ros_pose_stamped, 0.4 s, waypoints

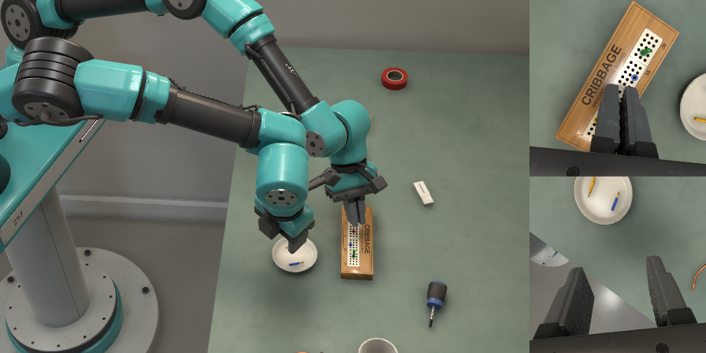R 740 -114 165, -4 17 -98, 93 -36 -10, 50. L 827 44 70, 32 -38 -87, -76 -64 0, 4. Camera 1067 -932 1297, -27 61 -74, 92 39 -1
right_pose: {position: {x: 0.7404, y: -0.1142, z: 0.1646}, orientation: {x: -0.824, y: -0.560, z: -0.031, w: 0.083}}
right_gripper: {position: 0.0502}
left_pose: {position: {x: 0.8266, y: 0.0439, z: 0.0695}, orientation: {x: 0.876, y: -0.407, z: 0.234, w: 0.110}}
left_gripper: {position: 0.0038}

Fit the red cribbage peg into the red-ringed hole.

right_pose: {position: {x: 0.7403, y: -0.1139, z: 0.1644}, orientation: {x: -0.824, y: -0.560, z: -0.031, w: 0.083}}
left_pose: {position: {x: 0.8306, y: 0.0380, z: 0.0647}, orientation: {x: 0.875, y: -0.407, z: 0.238, w: 0.110}}
left_gripper: {position: 0.0000}
